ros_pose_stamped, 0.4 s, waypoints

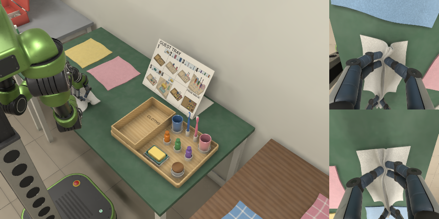R 383 201 66, 0 0 -100, -100 -1 0, 3, tips 0 -9 143, 12 11 145, -12 11 146. L 381 371 67, 1 0 -100, 100 1 1, 3, tips 0 9 143, 12 -11 145, -12 -11 145. Base. Camera -197 -1043 1312, 49 49 -72, 72 -70 0
right_pose: {position: {x: 0.3834, y: 0.2014, z: 0.0656}, orientation: {x: 0.710, y: -0.704, z: -0.001, w: 0.001}}
right_gripper: {position: 0.0028}
right_thumb: {thumb_x: 0.0000, thumb_y: -0.0093, thumb_z: 0.1431}
right_index: {index_x: 0.0115, index_y: 0.0105, index_z: 0.1455}
right_middle: {middle_x: -0.0115, middle_y: 0.0106, middle_z: 0.1457}
left_pose: {position: {x: 0.3815, y: 0.3710, z: 0.0673}, orientation: {x: 0.702, y: 0.712, z: 0.003, w: 0.003}}
left_gripper: {position: 0.0030}
left_thumb: {thumb_x: 0.0000, thumb_y: 0.0089, thumb_z: 0.1431}
left_index: {index_x: 0.0115, index_y: -0.0114, index_z: 0.1452}
left_middle: {middle_x: -0.0115, middle_y: -0.0110, middle_z: 0.1452}
base: {forward: 0.0000, left: 0.0000, turn_left: 0.000}

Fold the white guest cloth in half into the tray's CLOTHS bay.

right_pose: {position: {x: 0.3836, y: 0.2016, z: 0.1076}, orientation: {x: 0.710, y: -0.704, z: 0.000, w: 0.002}}
right_gripper: {position: 0.0000}
right_thumb: {thumb_x: 0.0000, thumb_y: 0.0010, thumb_z: 0.1387}
right_index: {index_x: 0.0115, index_y: 0.0016, index_z: 0.1414}
right_middle: {middle_x: -0.0115, middle_y: 0.0012, middle_z: 0.1421}
left_pose: {position: {x: 0.3814, y: 0.3711, z: 0.1089}, orientation: {x: 0.702, y: 0.712, z: 0.002, w: 0.003}}
left_gripper: {position: 0.0000}
left_thumb: {thumb_x: 0.0000, thumb_y: -0.0012, thumb_z: 0.1381}
left_index: {index_x: 0.0115, index_y: -0.0015, index_z: 0.1414}
left_middle: {middle_x: -0.0115, middle_y: -0.0015, middle_z: 0.1413}
base: {forward: -0.0002, left: 0.0001, turn_left: 0.000}
